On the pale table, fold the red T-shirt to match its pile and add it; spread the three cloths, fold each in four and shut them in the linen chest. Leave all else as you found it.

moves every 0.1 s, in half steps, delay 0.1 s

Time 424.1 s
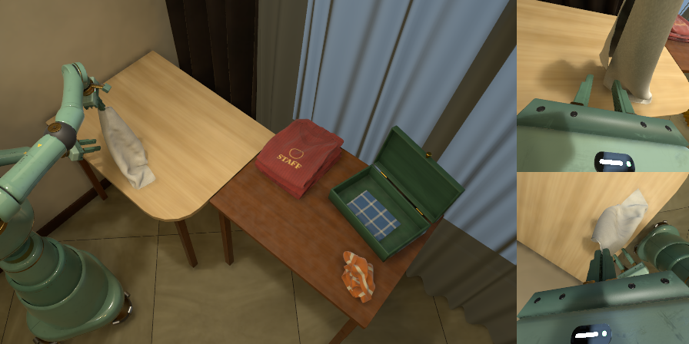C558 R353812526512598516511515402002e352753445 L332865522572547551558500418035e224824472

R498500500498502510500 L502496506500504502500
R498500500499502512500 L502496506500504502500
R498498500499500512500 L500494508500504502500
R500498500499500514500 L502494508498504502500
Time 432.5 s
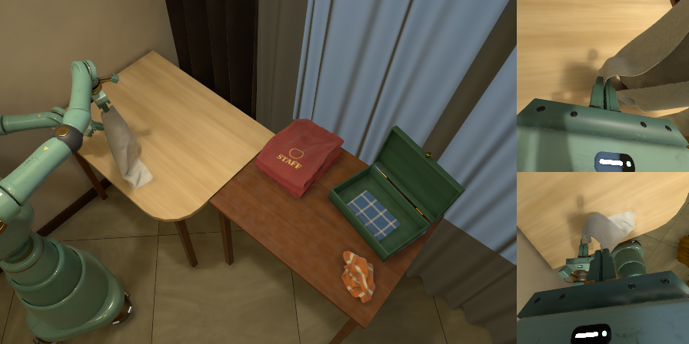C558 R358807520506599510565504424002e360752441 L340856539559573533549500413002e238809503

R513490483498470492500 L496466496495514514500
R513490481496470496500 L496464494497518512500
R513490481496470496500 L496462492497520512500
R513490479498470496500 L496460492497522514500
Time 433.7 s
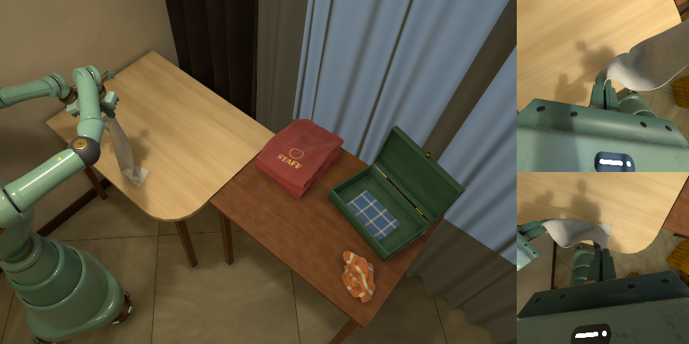C558 R368802507508599511598494482002e375752430 L337832534543590506510502401002e243794516

R511494475496470496500 L494458490497520514500
R511494475498468498500 L492458490499522514500
R509494478500468498500 L491462488503524514500
R505494478502470500500 L493462488507526512500
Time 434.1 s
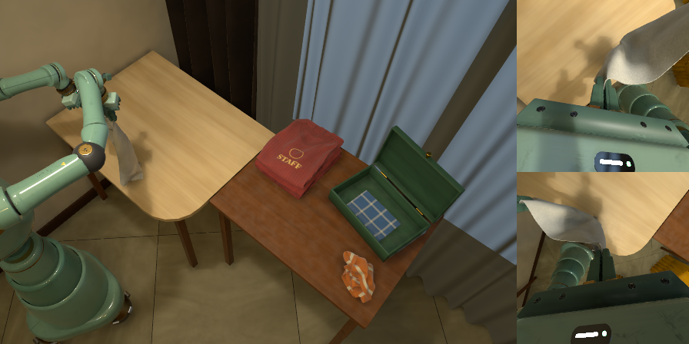C558 R371801502508599511600491505002e379752425 L336823532534594499494501400002e247787520

R503494476504470502500 L493462486509526512500
R503494476502468502500 L493464484509524512500
R503494474502468500500 L493462482509526512500
R501494474502470500500 L493464482509526512500
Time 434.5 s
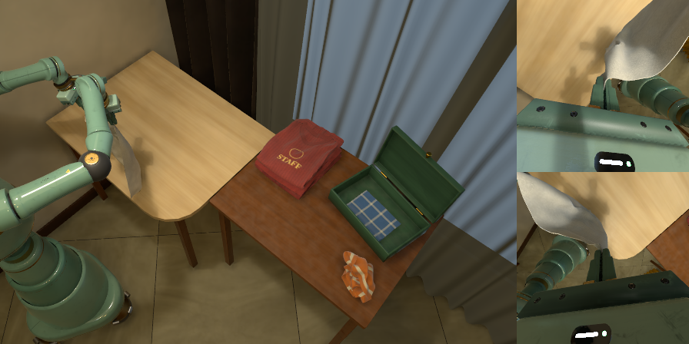C558 R372799497504599514595491531002e385754417 L334814529525597499473506404002e252779523

R499494474502470502500 L493464480511526512500
R497496472502468502500 L491464478511526512500
R497498472502468502500 L491464478509526514500
R495496472504470502500 L493466476509524514500
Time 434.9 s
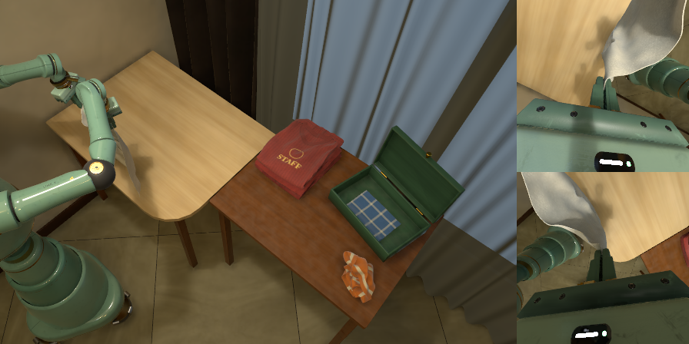C558 R371799491500599517585491552002e388757411 L333807525516599503454510412002e255773524

R495496470504470502500 L493466476509526512500
R495496470502470502500 L493466476509526512500
R495498478500476500500 L493472480506520510500
R495498486500484500500 L495482486504512506500
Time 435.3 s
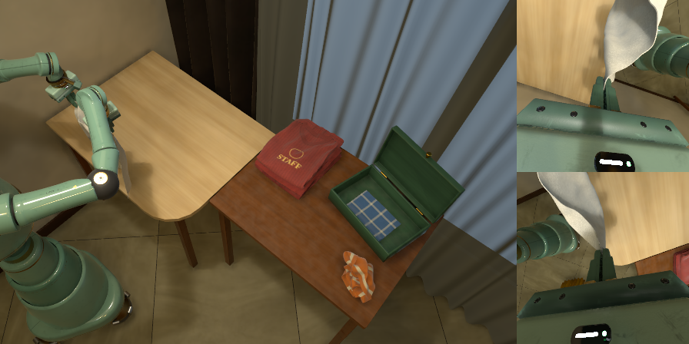C558 R370798485495598519572490569002e390759406 L331800520508599507438511423002e258766525

R496498492500492500500 L496492494502506504500
L498496498
R500500498500498500500
R500500500
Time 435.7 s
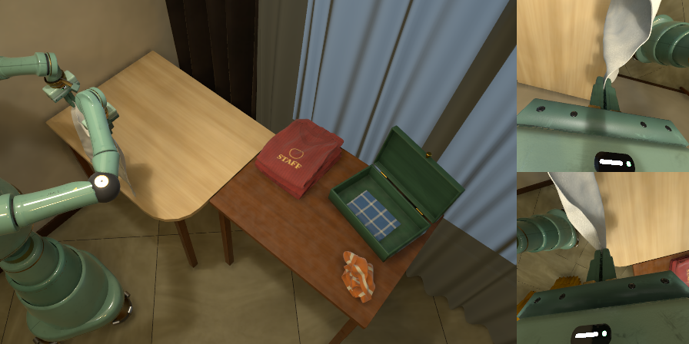C558 R370798484494598519568490573002e391759405 L331798519506599508434510425002e259764525

hold
hold
hold
hold
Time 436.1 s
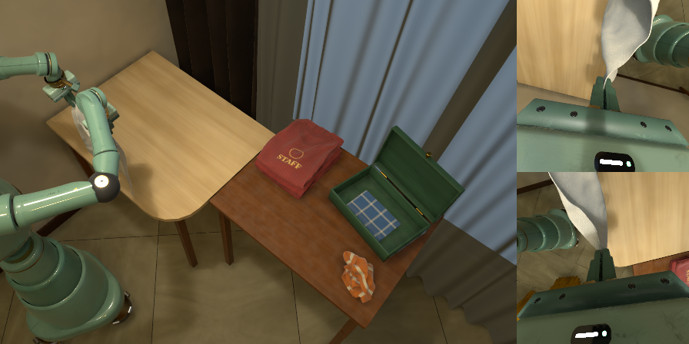C558 R370798484494598519567490573002e391759405 L331798519506599508434510425002e259764525

hold
hold
hold
hold
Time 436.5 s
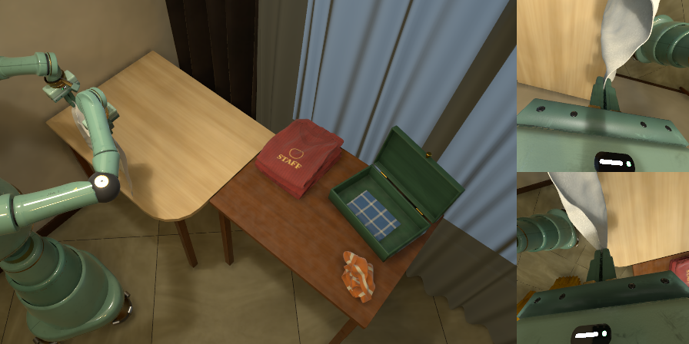C558 R370798484494598519567490573002e391759405 L331798519506599508434510425002e259764525

hold
hold
hold
hold
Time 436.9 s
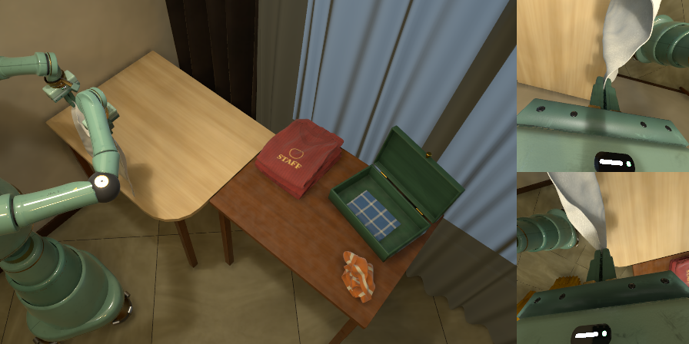C558 R370798484494598519567490573002e391759405 L331798519506599508435510425002e259764525

hold
hold
hold
hold
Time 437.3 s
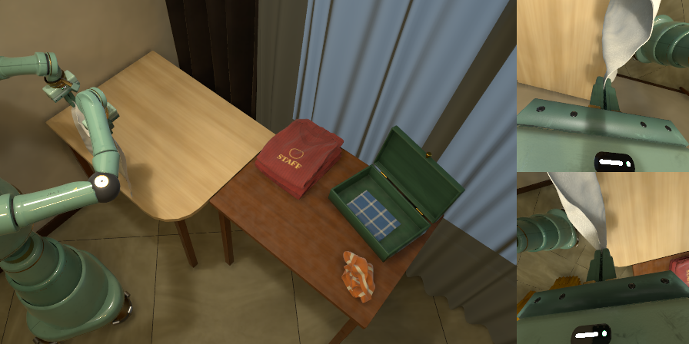C558 R370798484494598519567490573002e391759405 L331798519506599508435510425002e259764525

hold
hold
hold
hold
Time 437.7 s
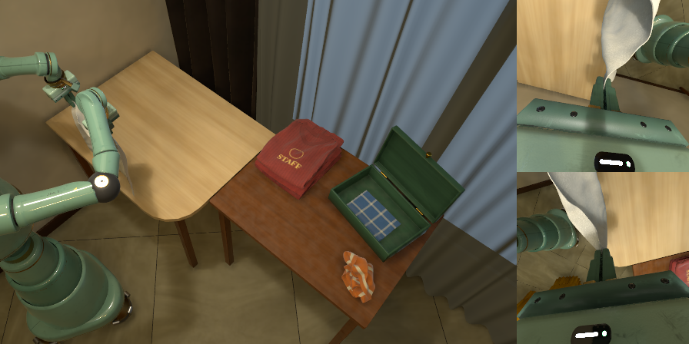C558 R370798484494598519567490573002e391759405 L331798519506599508435510425002e259764525

hold
hold
hold
hold
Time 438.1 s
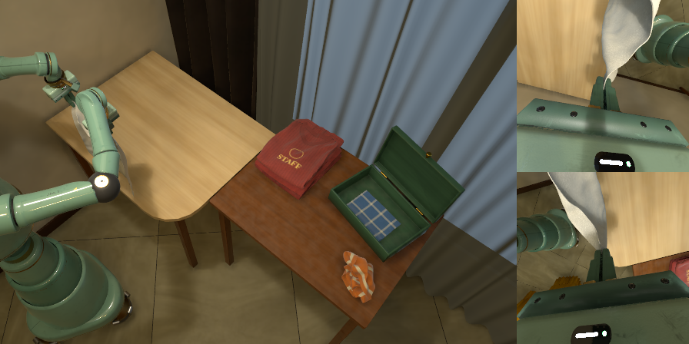C558 R370798484494598519567490573002e391759405 L331798519506599508435510425002e259764525

hold
hold
hold
hold
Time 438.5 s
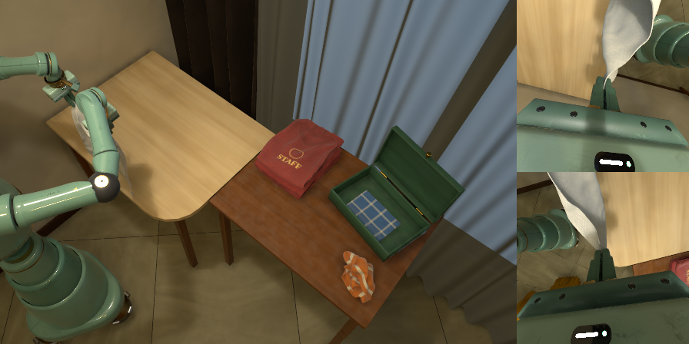C558 R370798484494598519567490573002e391759405 L331798519506599508435510425002e259764525

hold
hold
hold
hold
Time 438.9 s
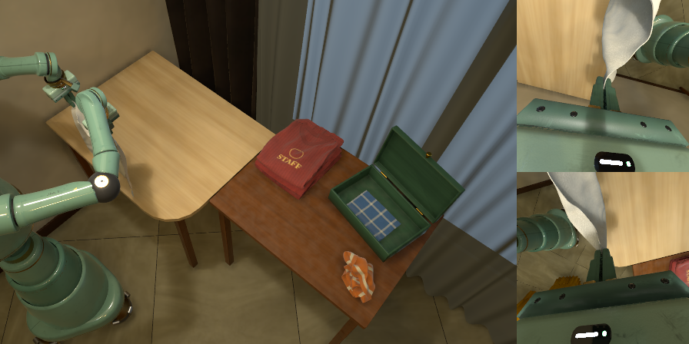C558 R370798484494598519567490573002e391759405 L331798519506599508435510425002e259764525

R498500498 L498500498
R494500494 L492500496
R490500490502500502500 L486500495502502502500
R481500485 L475500489502502506500
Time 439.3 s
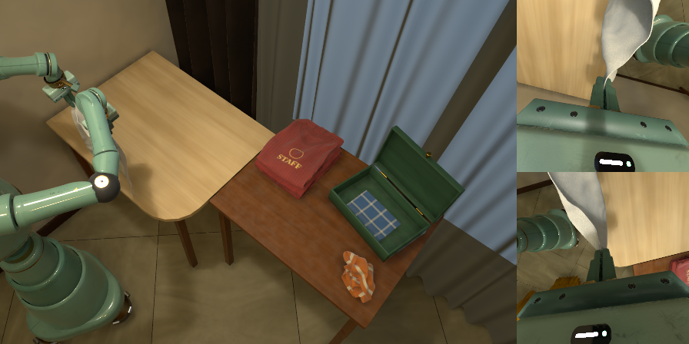C558 R369798483494598519568490573002e391759405 L330798519506599508435510425002e258764525

R475500479500500504500 L465500488504500508500
R471502479500500504500 L461502488504500508500
R471502479502498504500 L461502486504500510500e484492507
R473502479502498504500 L461502488504500510500
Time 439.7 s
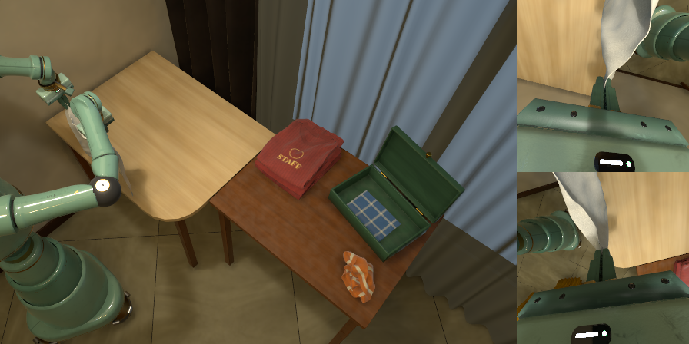C558 R364799479492598520568491573002e392760401 L323799516501599512434510426002e254762527

R473500477500500506500 L463502486504502510500
R471502477500500506500 L461500486504502510500
R473502479 L463500488502500508500
R479502485500498502500 L472500491502500506500
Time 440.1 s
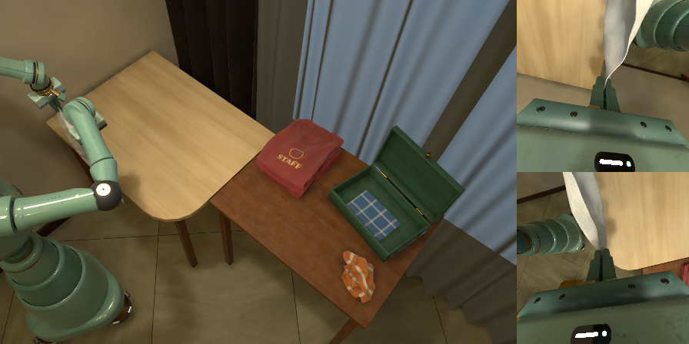C558 R358799474488597521568492573002e393761398 L314799513495599516433508427002e250758529

R484500491500498502500 L480500493502500504500
R492500494500500502500 L490500496
L496500498500500502500
hold
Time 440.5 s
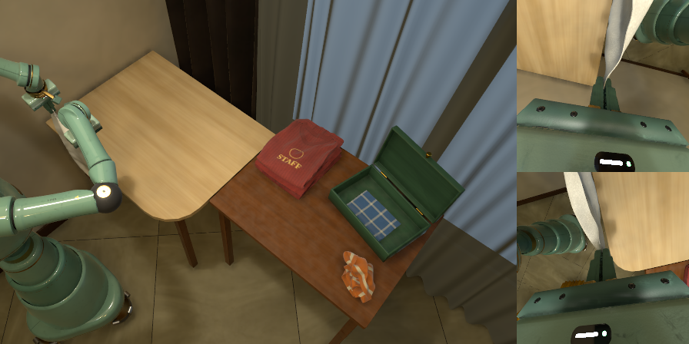C558 R355799473487597521568493573002e393761397 L311799512493598517433507426002e249757530

hold
hold
hold
hold
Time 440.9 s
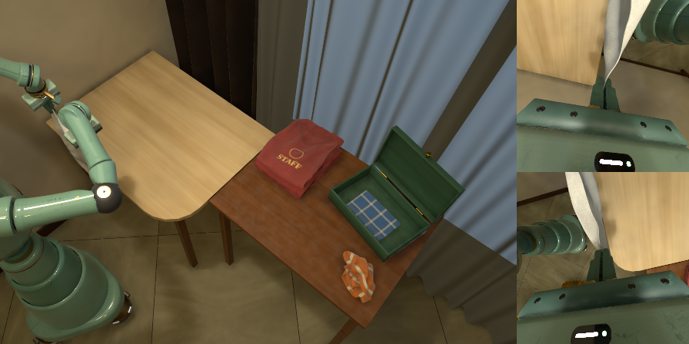C558 R355800473487597521568493573002e393761397 L311799512492598517433507426002e249757530

hold
hold
hold
hold
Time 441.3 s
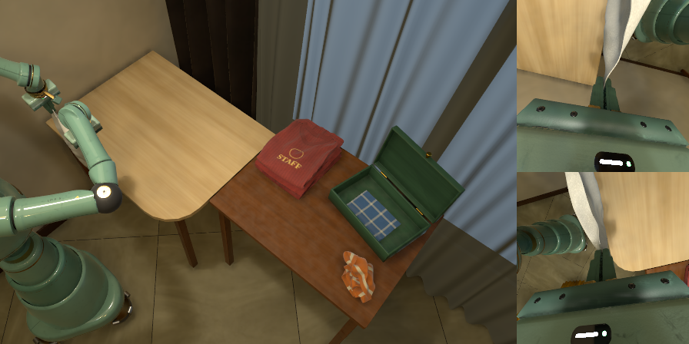C558 R355799473487597521568493573002e393761397 L311799512492598517433507426002e249757530

hold
hold
hold
hold
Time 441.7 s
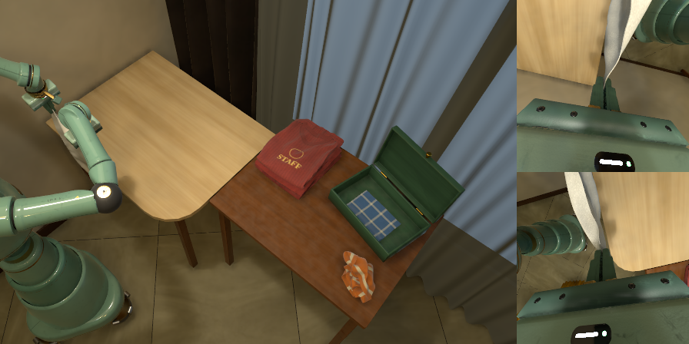C558 R355799473487597521568493573002e393761397 L311799512492598517433507426002e249757530

hold
hold
hold
hold
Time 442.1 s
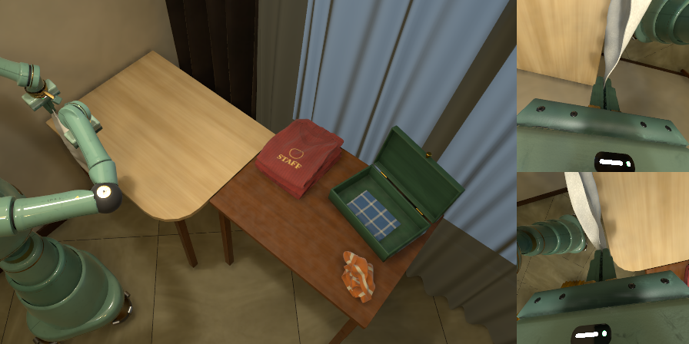C558 R355799473487597521568493573002e393761397 L311799512492598517433507426002e249757530

hold
hold
hold
hold
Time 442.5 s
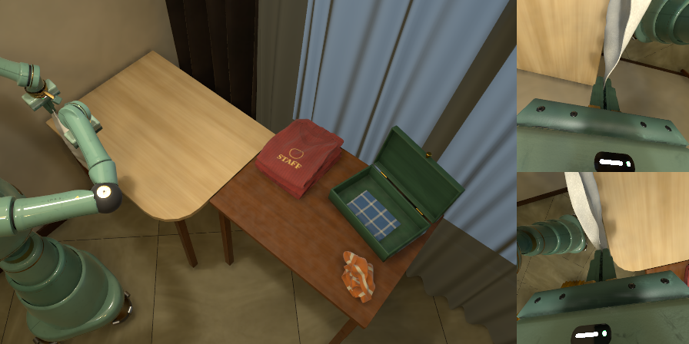C558 R355799473487597521568493573002e393761397 L311799512492598517433507426002e249757530

hold
hold
hold
hold
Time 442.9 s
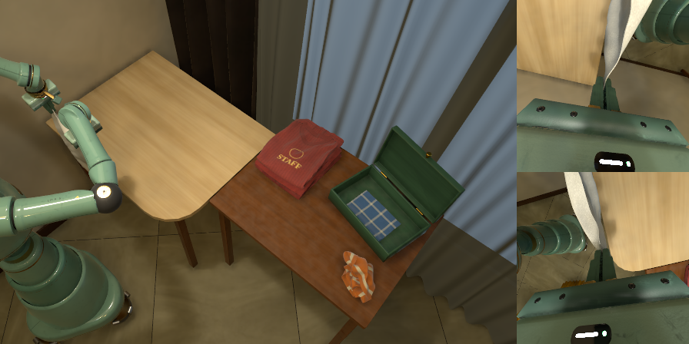C558 R355799473487597521568493573002e393761397 L311799512492598517433507426002e249757530

hold
hold
hold
R500502498 L498502500
R500504496 L496506500
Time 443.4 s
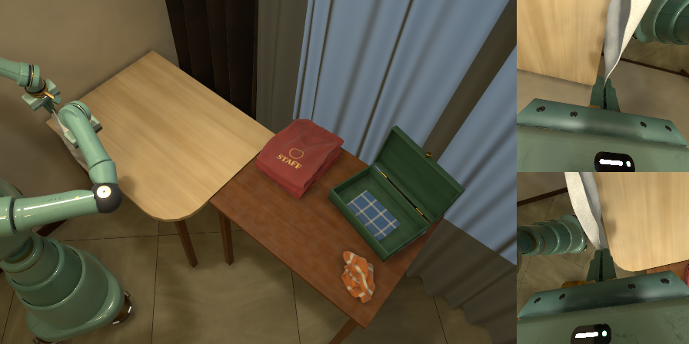C558 R355800473487597521568493573002e393761397 L311799512492598517433507426002e249757530

R500508492 L494510498
R502512490 L492512498
R502516490 L490514500
R502514490 L490514500
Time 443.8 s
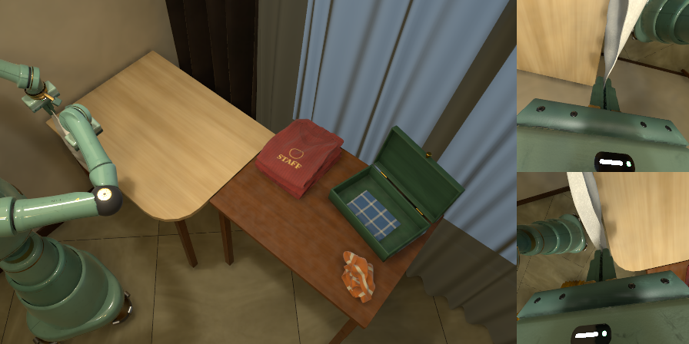C558 R356802471487597521568493573002e393763395 L309802512492598517433507426002e247759530

R502510492500498500500 L492510498
R500506496 L496506500
R500504498 L498504500
hold
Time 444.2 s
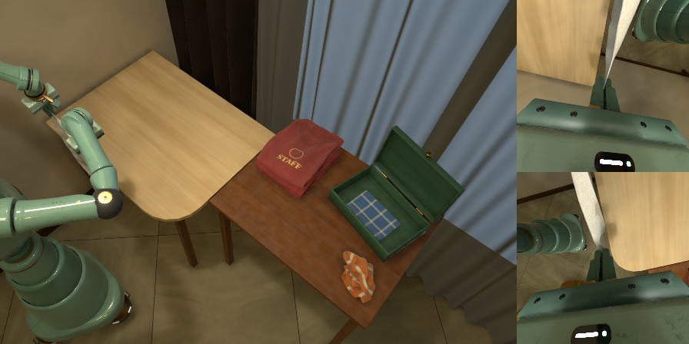C558 R356804470487597521567493574002e394764394 L308804512492598517433507426002e246761530

hold
hold
R498500498
R498508498e502504498 L498508500e500490504
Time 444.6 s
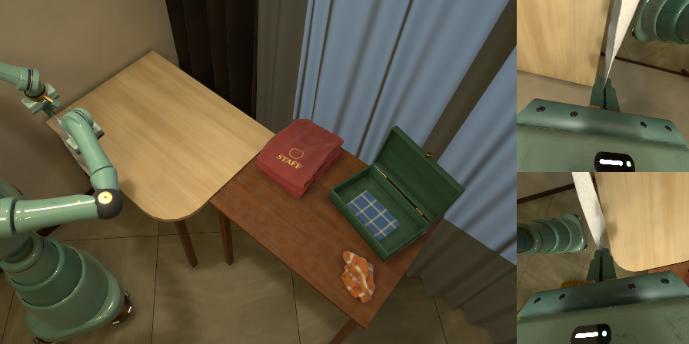C558 R356804470487597521567493574002e394764394 L308804512492598517433507426002e246761530

R500522500e504510500 L498522500e500486508
R502536500e506520500 L500534500e500494508
R500546500e506528500 L500544500e502506506
R500548500500500502500e506534500 L500548500e502514506
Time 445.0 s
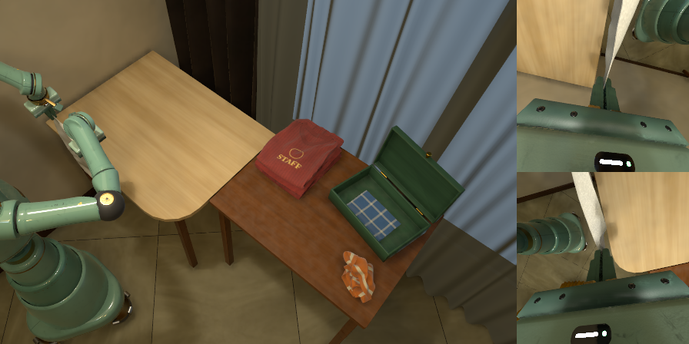C558 R356812470487597521567493574002e395768394 L308812513492598517433507426002e246760531

R500544500e506534502 L500546498e504520506
R500544498e506536502 L500544498e504524506
R498544498e506538504 L500544500e504526506
R500544500e506538504 L500544500e504526506
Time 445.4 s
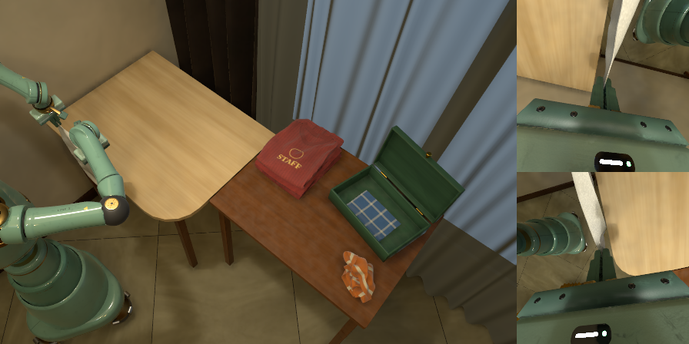C558 R356822470486597521567493574002e396776394 L308822513492598517433507426002e247765533

R500544500e506538504 L498542500e504528506
R500538498e506536504 L498538500e504526506
R498538498e506536506 L498540498e506526506
R498542500e506538506 L500542498e506528506
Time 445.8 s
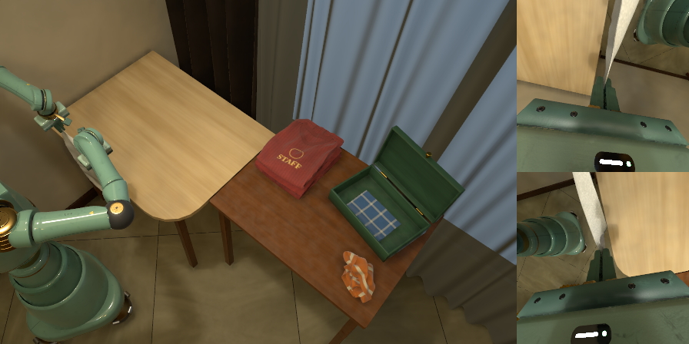C558 R356831470486597521567493574002e398784395 L308832512492598517433507426002e247771534

R500542500e506536506 L500540500e506524506
R500536498e508532504 L500536500e506520506
R498530498e508528506 L498530498e506518506
R498516500e506516506 L498516498e504506504
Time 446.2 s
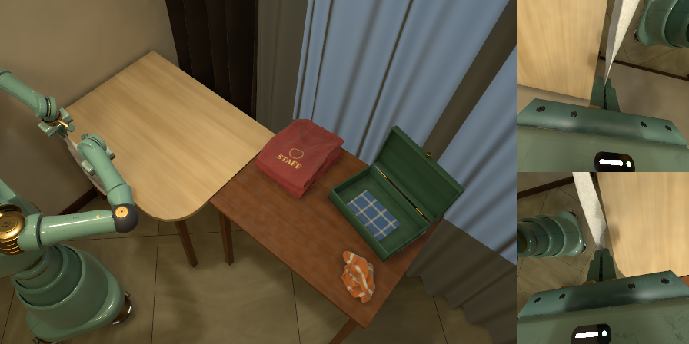C558 R356839470486597521567494574002e399790395 L308839513492598517433507426002e248775535

Re504502502 Le504494500
R500500498
hold
hold
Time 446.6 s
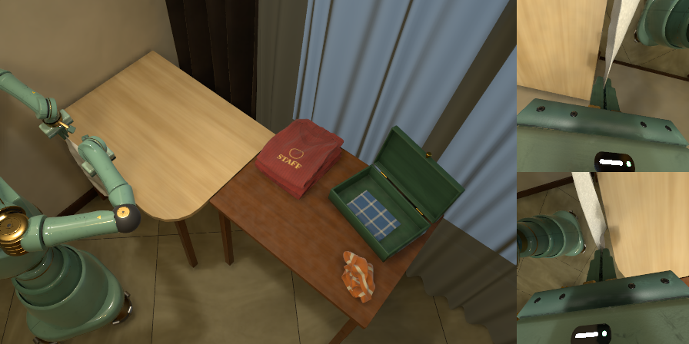C558 R356840470486597521567493574002e400792396 L308840512492598517433507426002e249775535

hold
hold
hold
hold
hold
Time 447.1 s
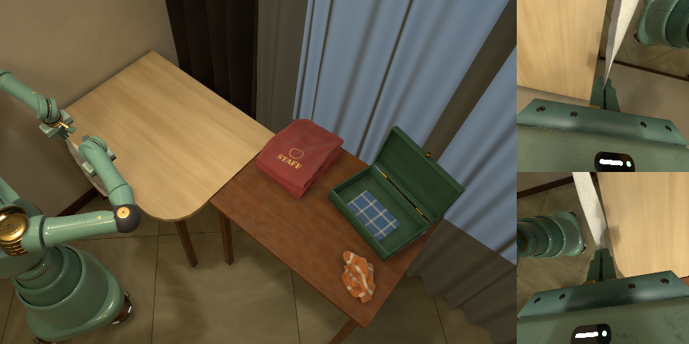C558 R356840470486597521567494574002e400792396 L308840512492598517433507426002e249775535

hold
hold
R498498498500500498500
hold
hold
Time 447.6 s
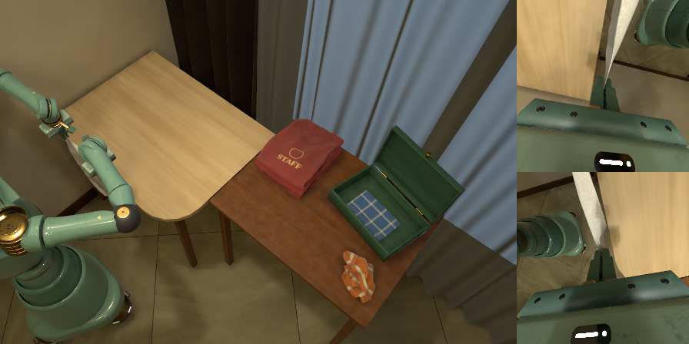C558 R356840470487597521567493574002e400792396 L308840512492598517433507426002e249775535

R500500500
hold
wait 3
R500514498 L500514500
R500532498498500498500 L498532500
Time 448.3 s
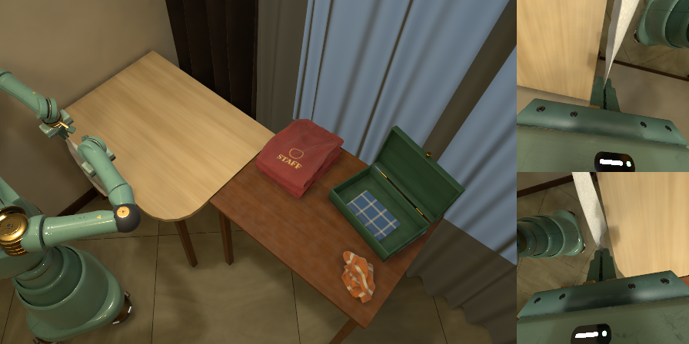C558 R356840470487597521567493574002e400792396 L308841513492598517433507426002e249775535

R500552500496500498500 L498552500498500500500
R502564500496500496500 L498564502498500498500
R502572500496500496500 L498570502498500498500
R502570500496500496500 L498570502496500496500
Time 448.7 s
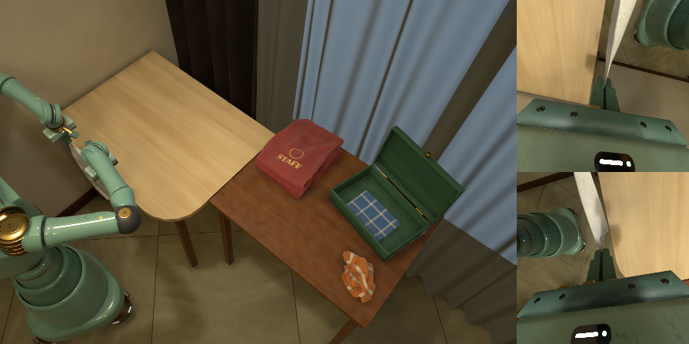C558 R356851470488598519567494574002e399797397 L308851513492598516433506426002e249782536

R502564500496498496500 L500566502
R504562502498498496500 L500564504498500498500
R506560502498500496500 L502558504498500498500
R504558502496500496500 L502556504496500498500
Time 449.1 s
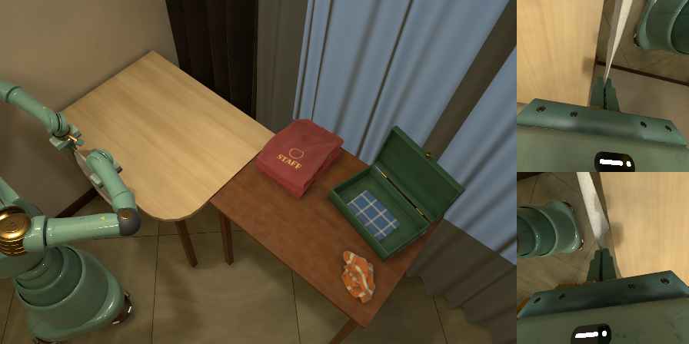C558 R357865470491598516567495574002e397805398 L308866514493599513433505426002e249792536

R506554506494500496500 L506554508496500498500
R513552511494500496500 L511552512496500498500
R517552517494500498500 L515552517496500498500
R521548521496500498500 L519548521494500498500
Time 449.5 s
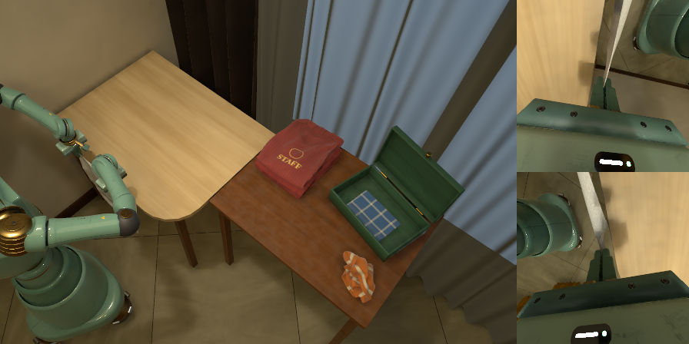C558 R359879472493599511567497575002e393813403 L310879516494599510433503426002e249803534

R523544525494500498500 L523542527494500498500
R523536527494500498500 L525536529496500498500
R525530529496500498500 L525530529496500498500
R525524529498500496500 L525522529
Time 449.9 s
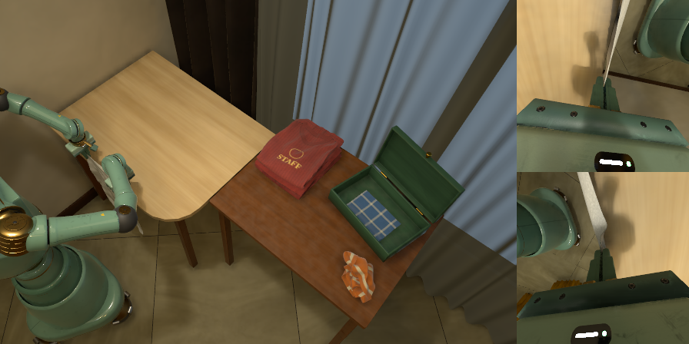C558 R364888477493600506567500575002e390816407 L314888521494600506433500425002e252807532

R527518531498500496500 L527518531498500498500
R530514535 L530516535
R532512537498500498500 L532512537500500498500
R534510536498500496500 L534508536
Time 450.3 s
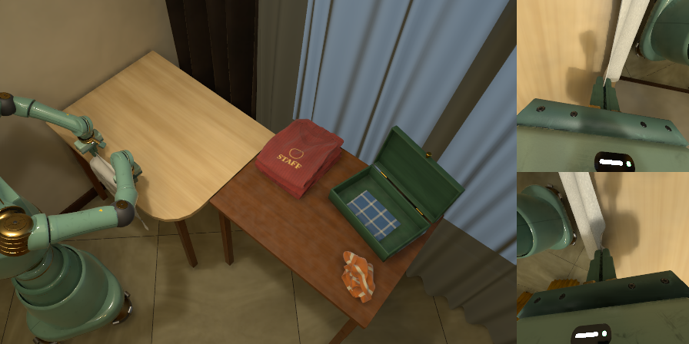C558 R370892484495600504566500575002e386818413 L320893528494600504433499425002e256811529

R529504531 L527504531500500498500
R519500521 L519500523
R510498510 L511498512
hold
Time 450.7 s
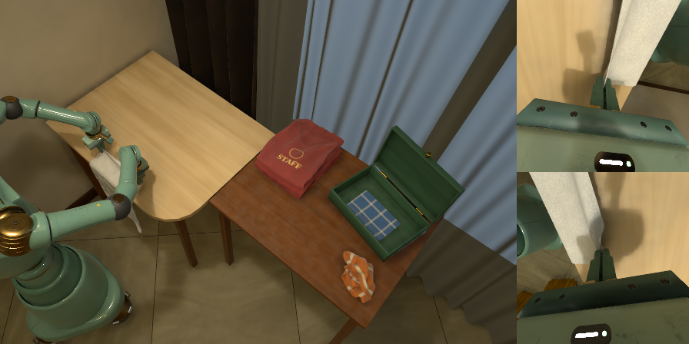C558 R376894491496600503567500575002e382818420 L326894535495600503433499425002e262813526

R500498500
hold
hold
hold
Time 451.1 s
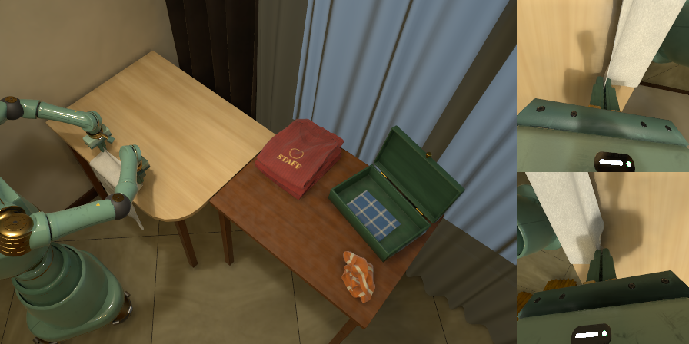C558 R376894491496600504567500575002e382818420 L327894535496600504433500425002e262813526

hold
L500500502
hold
hold
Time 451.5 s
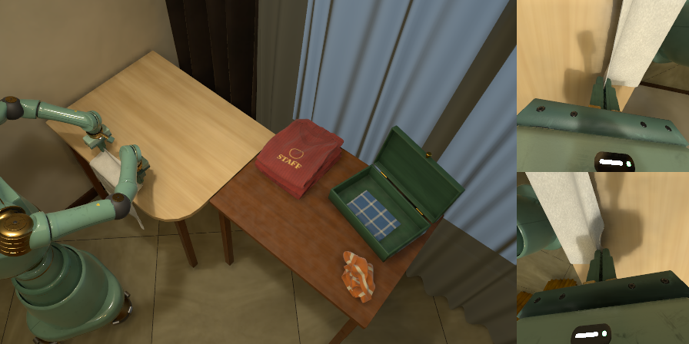C558 R376894491496600504567500575002e382818420 L327894535496600504433500425002e262813526

hold
hold
B501500500
B503500500
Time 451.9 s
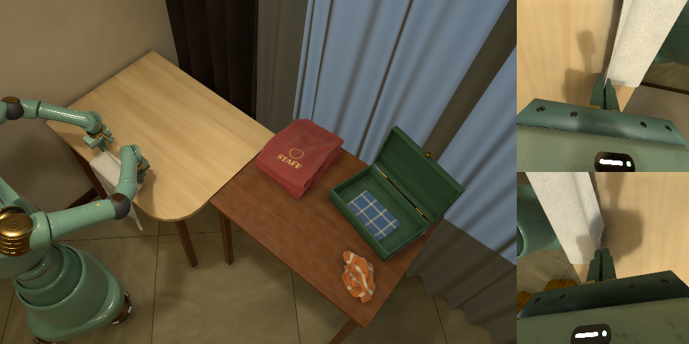C558 R376894491496600504567500575002e382818420 L327894535496600504433500425002e262813526

B506500500
B508500500
B509500500
B511500500
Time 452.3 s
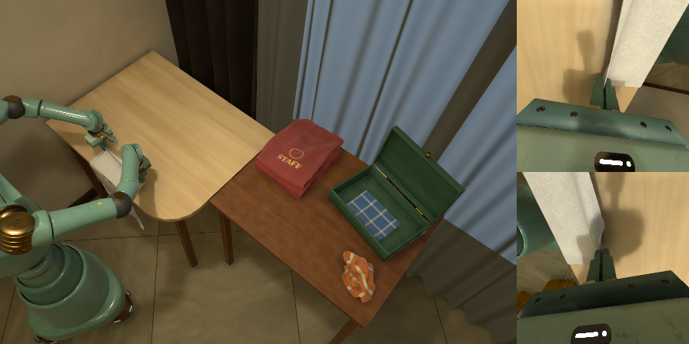C558 R378894493496600504567500575002e384818423 L329894537496600504433500425002e264813529

B513500500
B515500500
B517500500
B518500500
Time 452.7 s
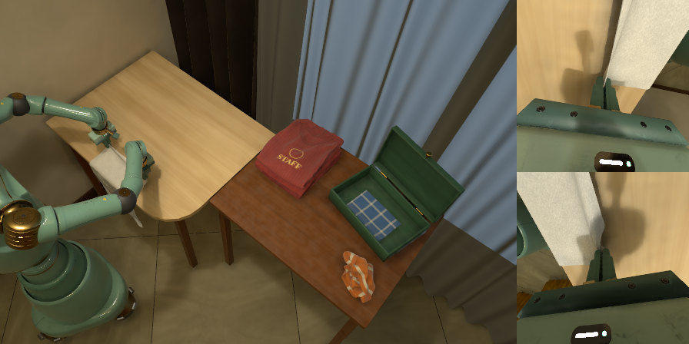C558 R381894497496600504567500575002e387818426 L332894541496600504433500425002e267813532

B520500500
B521500500
B522500500
B524500500
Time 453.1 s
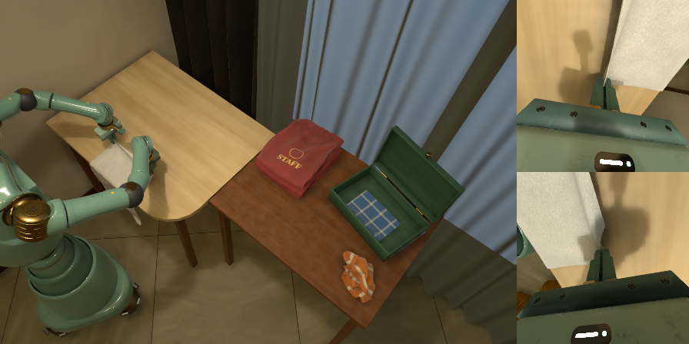C558 R388894504496600504567500575002e394818434 L338894548496600504433500425002e275813540

B524500500
B524500500
B525500500
B526500500
